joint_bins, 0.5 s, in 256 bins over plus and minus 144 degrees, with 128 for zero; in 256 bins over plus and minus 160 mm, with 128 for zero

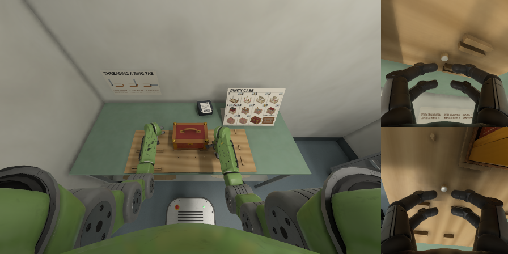R joints -4 -1 13 81 138 114 136, 460 -193 35, 2 -9 -100, 98 19 0, 24, tips 19 -20 131, 18 20 131, -18 20 131, -18 -20 130. L joints 4 16 -5 78 151 71 90, 612 265 41, 46 17 -87, -35 94 -1, 23, tips 18 20 130, 18 -20 130, -18 -20 130, -18 20 130. Torso joints 842. Base. Head 0 56. Camera 105 0 877, 56 0 -83, 0 -100 0

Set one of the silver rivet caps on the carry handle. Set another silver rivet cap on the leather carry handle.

128 130 125 125 131 123 131 48 128 128 128 128 128 128 128 128 128 128 128 128 128 130 126 124 129 124 131 47 128 128 128 128 128 128 128 128 128 128 128 128 128 128 128 128 128 128
